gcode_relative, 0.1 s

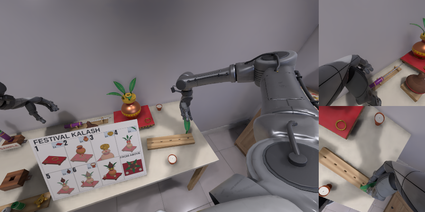R 492 -397 855, -80 19 -57, 54 -21 -82, 0, tips 17 43 133, 25 57 135, 7 58 134, -12 53 131. L 800 292 925, -21 -32 -92, -92 38 8, 79, tips 11 -3 134, 25 -98 136, 6 -99 135, -12 -99 131. Base. Head -26 42. Camera 132 -37 1400, 66 -33 -67, -44 -90 0

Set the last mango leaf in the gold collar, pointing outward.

T1 G91 G1 X16.5 Y12.7 Z14.9 A0.0 B-0.1 C-6.5 S0.0
T2 G91 G1 X0.0 Y0.0 Z0.0 A0.0 B0.0 C0.0 S79.1
